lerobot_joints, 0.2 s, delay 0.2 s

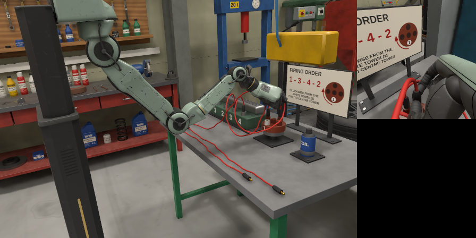R joints 9 33 92 -13 -76 64, 817 -134 183, 53 25 -81, 45 -89 1, 4, tips 22 39 129, 24 70 131, 8 54 75, -14 52 67. Torso joints 602. Base. Camera -150 -1023 575, 42 85 -32, 88 -47 -8
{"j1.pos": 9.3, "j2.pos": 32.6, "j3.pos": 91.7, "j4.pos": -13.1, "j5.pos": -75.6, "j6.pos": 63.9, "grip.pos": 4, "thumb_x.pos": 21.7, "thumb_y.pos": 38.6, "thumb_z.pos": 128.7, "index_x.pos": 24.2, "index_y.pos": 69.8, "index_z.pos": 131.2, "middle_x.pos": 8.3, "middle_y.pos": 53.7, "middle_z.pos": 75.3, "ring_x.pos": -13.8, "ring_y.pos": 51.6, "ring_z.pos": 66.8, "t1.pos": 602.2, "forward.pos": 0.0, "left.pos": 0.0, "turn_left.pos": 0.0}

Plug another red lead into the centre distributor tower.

{"j1.pos": 9.2, "j2.pos": 30.2, "j3.pos": 88.2, "j4.pos": -13.6, "j5.pos": -69.9, "j6.pos": 65.4, "grip.pos": 0, "thumb_x.pos": 24.8, "thumb_y.pos": 62.1, "thumb_z.pos": 116.6, "index_x.pos": 29.2, "index_y.pos": 46.9, "index_z.pos": 116.9, "middle_x.pos": 8.3, "middle_y.pos": 54.7, "middle_z.pos": 74.3, "ring_x.pos": -13.8, "ring_y.pos": 51.3, "ring_z.pos": 66.6, "t1.pos": 602.1, "forward.pos": 0.1, "left.pos": 0.0, "turn_left.pos": 0.0}
